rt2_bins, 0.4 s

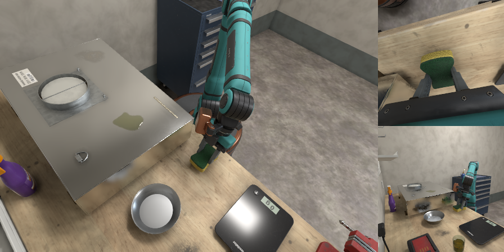R 592 -101 935, 27 -26 -93, 71 71 1, 45. Camera 973 -239 1583, -62 9 -78, -1 99 12

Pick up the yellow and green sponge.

0 129 106 194 128 128 128 158
